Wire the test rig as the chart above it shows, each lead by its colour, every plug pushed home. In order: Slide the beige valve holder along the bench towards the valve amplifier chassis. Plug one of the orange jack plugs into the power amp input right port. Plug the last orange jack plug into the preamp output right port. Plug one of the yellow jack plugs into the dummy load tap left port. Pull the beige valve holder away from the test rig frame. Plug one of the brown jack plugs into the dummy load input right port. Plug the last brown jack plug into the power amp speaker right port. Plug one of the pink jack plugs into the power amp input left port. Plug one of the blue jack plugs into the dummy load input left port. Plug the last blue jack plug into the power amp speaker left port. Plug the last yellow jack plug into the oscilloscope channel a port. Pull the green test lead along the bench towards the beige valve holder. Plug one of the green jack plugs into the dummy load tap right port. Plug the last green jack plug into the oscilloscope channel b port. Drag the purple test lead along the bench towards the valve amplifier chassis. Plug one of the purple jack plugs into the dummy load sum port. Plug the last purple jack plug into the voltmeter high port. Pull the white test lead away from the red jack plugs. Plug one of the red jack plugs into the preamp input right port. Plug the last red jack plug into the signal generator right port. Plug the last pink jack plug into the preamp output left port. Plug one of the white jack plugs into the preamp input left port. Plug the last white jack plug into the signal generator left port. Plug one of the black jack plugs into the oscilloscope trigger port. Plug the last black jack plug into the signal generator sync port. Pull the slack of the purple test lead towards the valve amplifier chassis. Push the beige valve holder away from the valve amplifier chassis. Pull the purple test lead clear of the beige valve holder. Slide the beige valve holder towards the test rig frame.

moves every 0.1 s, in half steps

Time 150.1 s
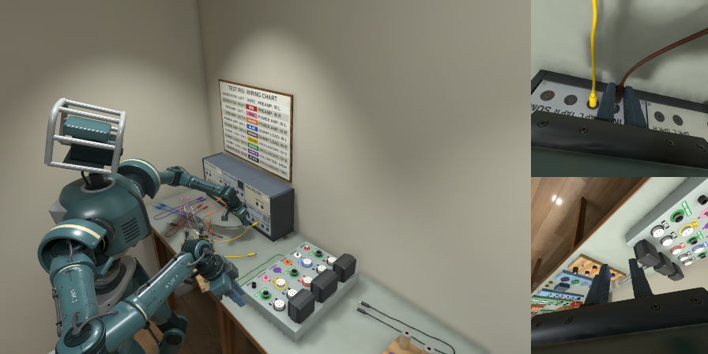C527 R483683417549587509482500598028e416642349 L470735584530592525435500576014e384673598

L509500509
L507500505
hold
hold
L504500504
L511500509
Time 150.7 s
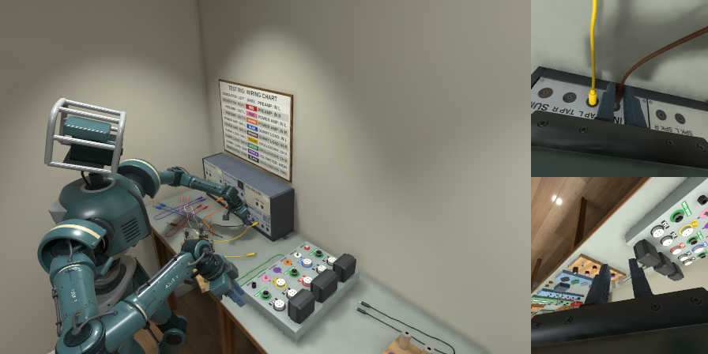C527 R483683417549587509482500598028e416642349 L471735585530592525435500576014e385674598

L517500514
L524498520
L524500520
L526500524
L524500522
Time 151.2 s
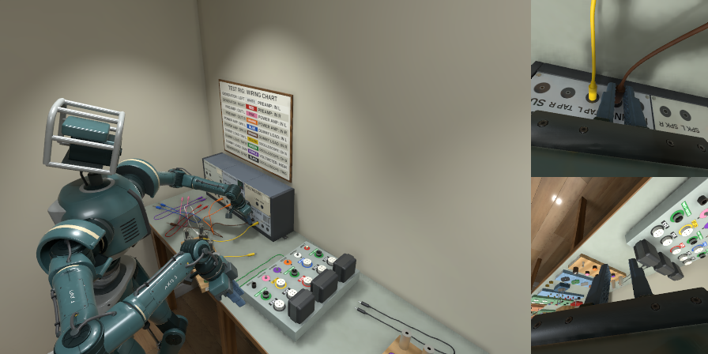C527 R483683417549587509482500598028e416642349 L474735587528593524436500576014e387675597

L520500516
hold
L513500511
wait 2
L515500513
L517500514
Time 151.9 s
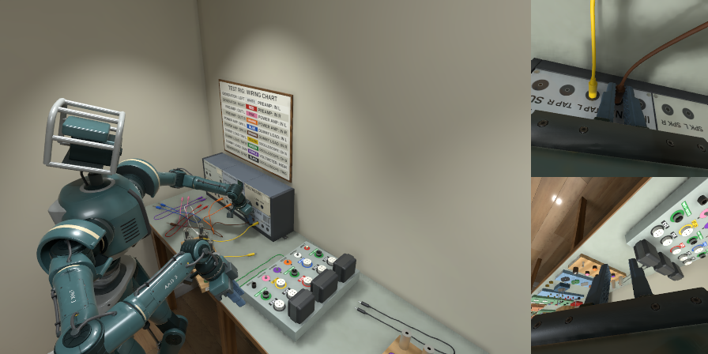C527 R483683417549587509482500598028e416642349 L475735588528593524436500576014e388675596

L520500516
hold
hold
L509500507
L500500500
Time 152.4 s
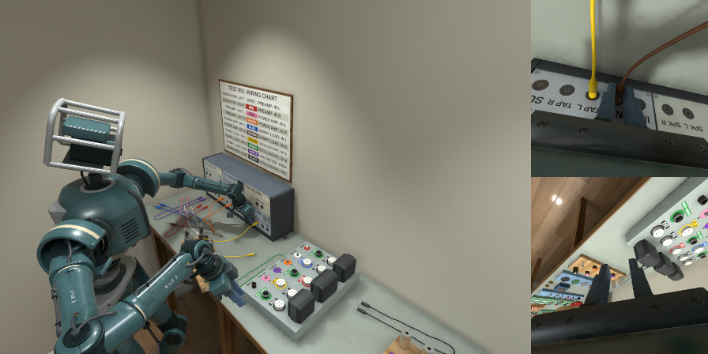C527 R483683417549587509482500598028e416642349 L475735588528593524436500576014e388675596

L498500498
L498500498502500496515
L500500498502500498500
hold
hold
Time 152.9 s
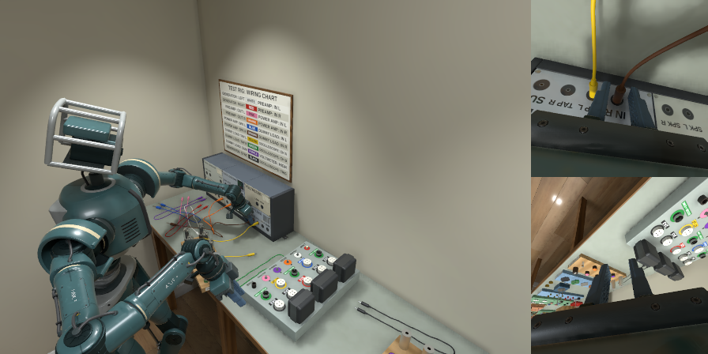C527 R483683417549587509482500598028e416642349 L475735588530592525435500576029e387675597

L498500500
L496494496
L493484493500500502500
L487474487498500502500
L480464482498500502500
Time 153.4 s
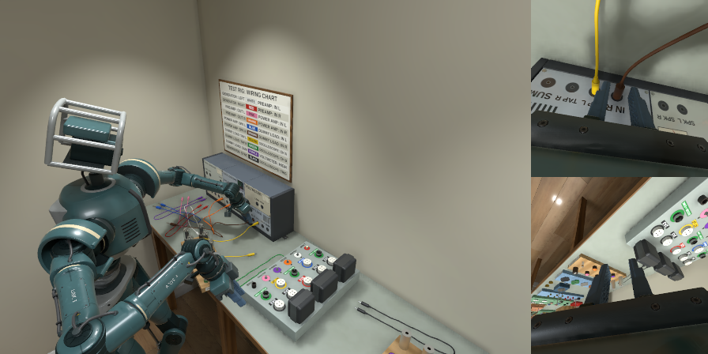C527 R483683417549587509482500598028e416642349 L473731586529592524435500576029e386673598

L474452476498500504500
L472442475
L469432473
L469424471
L474418476
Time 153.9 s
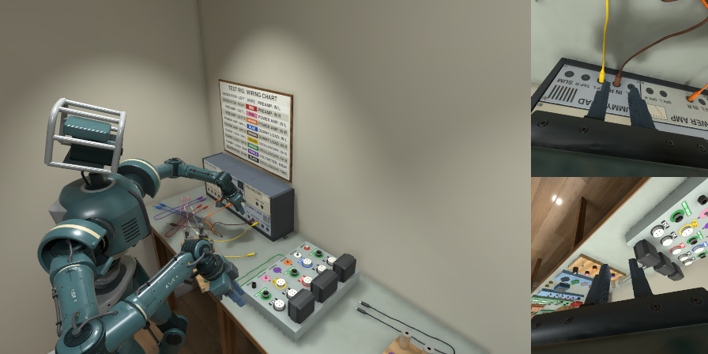C527 R483683417549587509482500598028e416642349 L464712578528593524435500576029e383664602

L480418482
L487434489
L493456495
L498480496
L500494500
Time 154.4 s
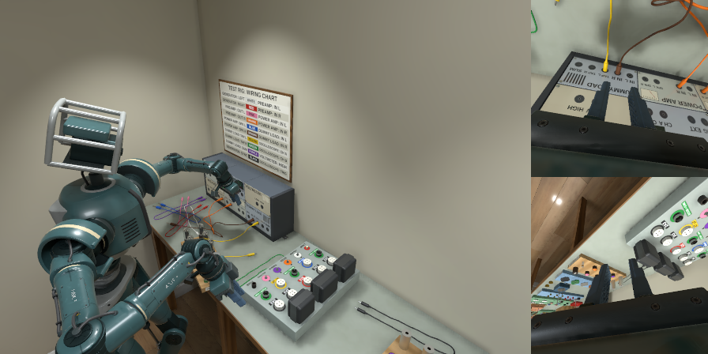C527 R483683417549587509482500598028e416642349 L462699576528593524435499576029e384659603

L500500500
hold
L502500498
R502498502 L511494491500506500500
R506494503500502500500 L522484480500512498500
R513488505500506500500 L537470466502518496500
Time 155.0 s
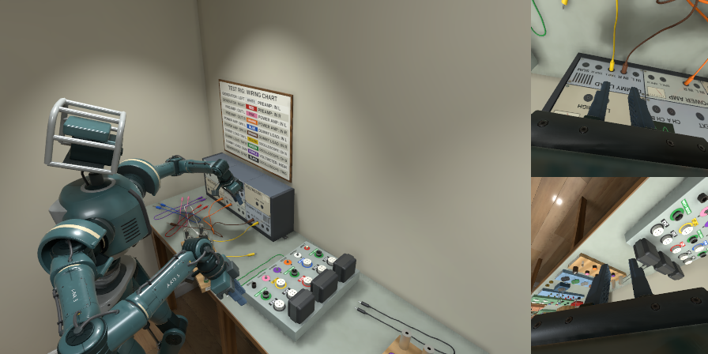C527 R484682417549587508483500599028e417642349 L465697573530593522440500580029e386661602

R515482507500508500500 L552460451504524496500
R517480508500508500500 L563454442504530496500
R519480506500508500500 L567452440501532494500
R519480508500508500500 L567450438501532494500
R519480508500508500500 L567450438501532494500e573494463
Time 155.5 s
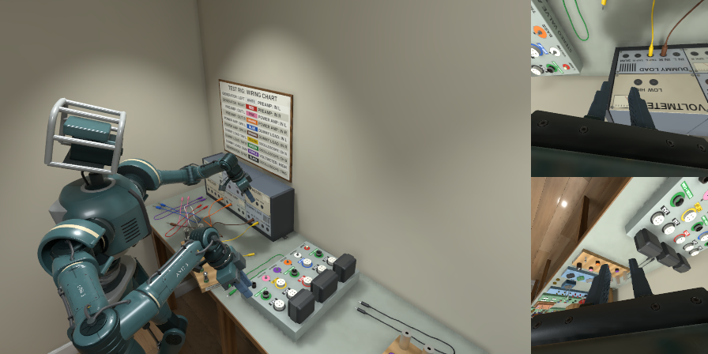C527 R489676420549587504491500600028e422640353 L483683557540590515466500594029e407669592

R519480508500508500500 L567448438501534492500e566474470
R519480508500508500500 L565448438501532492500e559474468
R517480508500506498500 L563452440501530492500e557480463
R517482508500506498500 L557456445499528492500
R513488505500506500500 L542466458499522494500
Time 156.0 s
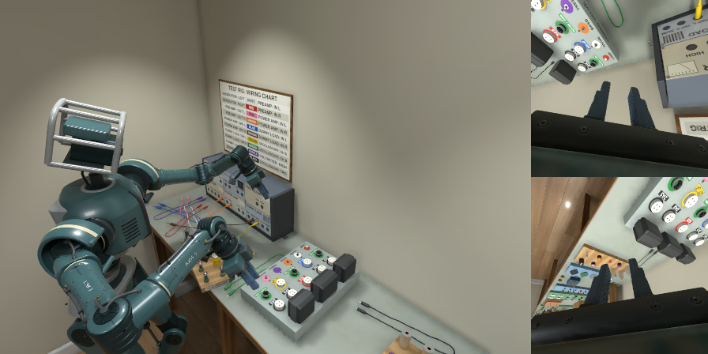C527 R494671422550587501498500600028e427638358 L500670541549587503494500600029e424663582

R508492503500504500500 L528478473500514496500
R504496502 L515490487500508498500
hold
hold
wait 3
R500500498
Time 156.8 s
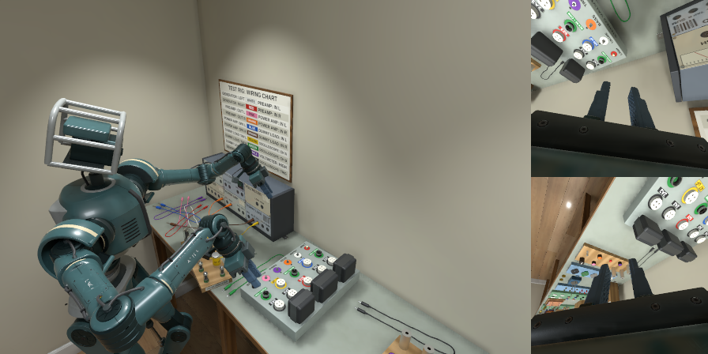C527 R495670422550587500499500600028e428637359 L503668538550587500499500600029e427662579

hold
hold
hold
B500502503
B499509513
B497517527
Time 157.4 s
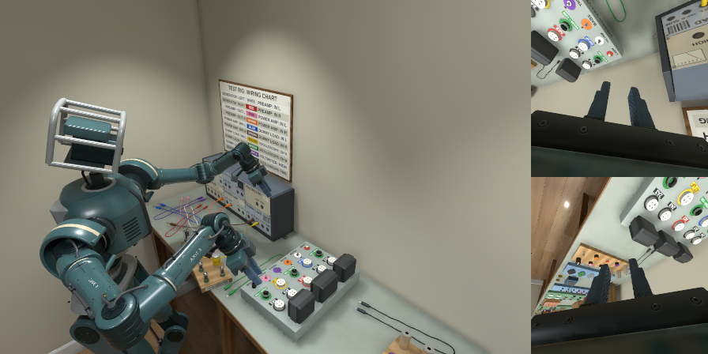C527 R496671427550587502496500600028e430637361 L501668544550587502497500600029e425662582

R499498506 L499500506 B496524538
B496527543
B496526541
B497522535
B498515524
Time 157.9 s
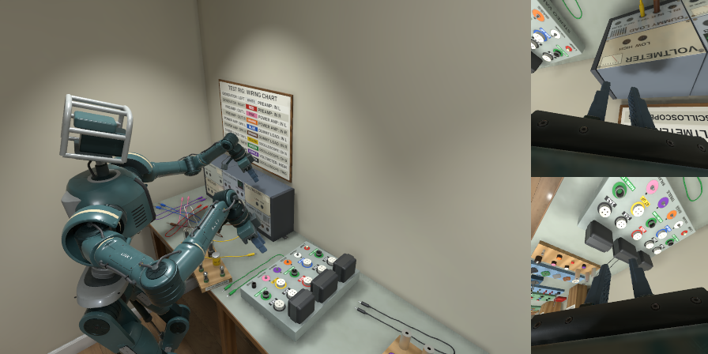C527 R498670462549587509482500598028e443637386 L485668578549587509482500598029e405662604

B499506511
B500505509
B501512519
B501520533
B501526542
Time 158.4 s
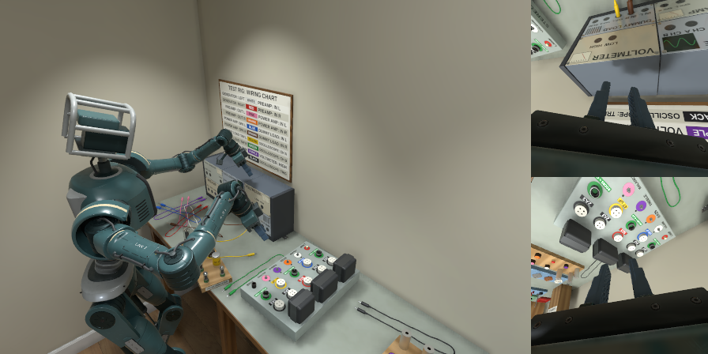C527 R498670480548587513474500596028e448637399 L476668595548587513474500596029e395662613

B501528543
B501525538
B501518529
B500509516
B500505509
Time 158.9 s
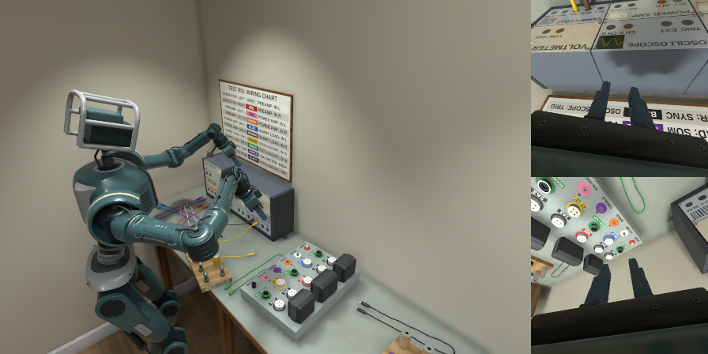C527 R496670506547587518463500593028e457637423 L462668618547587518463500593029e377662628

B502508514
B504516527
B506524539
B506528544
B506527542
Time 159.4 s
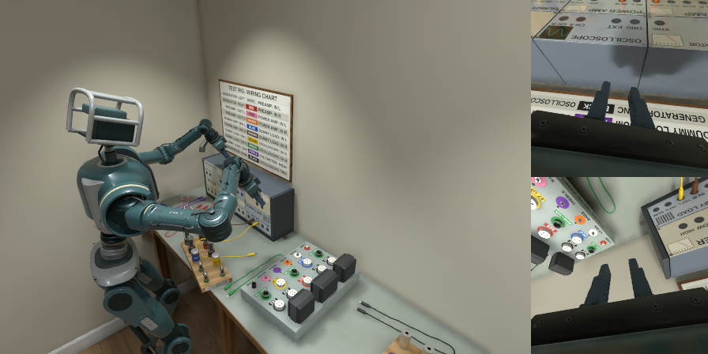C527 R493670535544587524452500588028e463637444 L444668641544587524452500588029e361662640

B505521534
B503514523
hold
hold
hold
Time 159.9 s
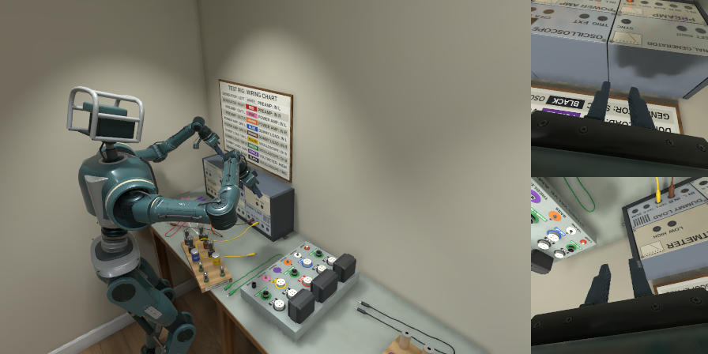C527 R490670547543587526447500585028e466637459 L436668651543587526447500585029e350662647

hold
hold
hold
hold
R498500500
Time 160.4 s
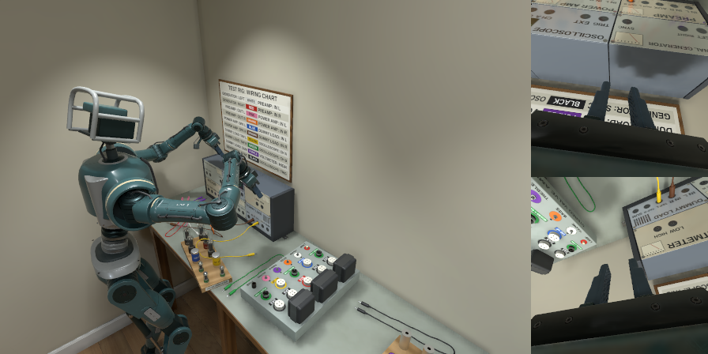C527 R490670547542587526447500585028e466637459 L436668651542587526447500585029e350662646

R488504505500494500500
R477510512500488500500
R460518522500478502500
R444524529498470502500
R437526534498466502500
